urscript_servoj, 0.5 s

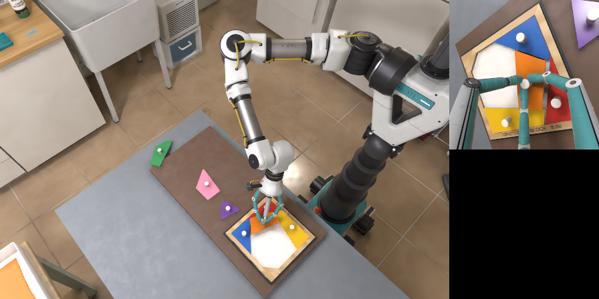R joints 92 52 -118 116 -121 46 45, 495 -121 63, 37 24 -90, -75 -49 -45, 10, tips 0 -9 199, 10 6 199, -11 6 199. Torso joints 433. Base. Camera 881 91 1233, -36 -38 -85, -73 69 0
servoj([1.6131, 0.8997, -2.0514, 2.0199, -2.1151, 0.7957, 0.7795])
rq_move(241)
set_thumb([0.000, -0.009, 0.199])
set_index([0.010, 0.006, 0.199])
set_middle([-0.011, 0.006, 0.199])
set_torso([0.433])
set_base([0.000, 0.000, 0.0000])

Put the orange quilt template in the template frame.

servoj([1.5985, 0.8994, -2.0477, 2.0146, -2.1282, 0.7882, 0.7832])
rq_move(255)
set_thumb([0.000, 0.000, 0.196])
set_index([-0.004, -0.001, 0.193])
set_middle([0.004, -0.001, 0.193])
set_torso([0.431])
set_base([0.000, 0.000, 0.0002])
